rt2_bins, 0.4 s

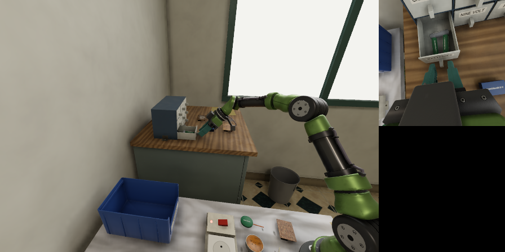R 610 -44 33, 48 47 -74, 70 -71 0, 26. Camera 54 445 405, 73 -54 -42, -59 -81 0

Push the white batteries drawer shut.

0 133 134 128 128 128 128 183
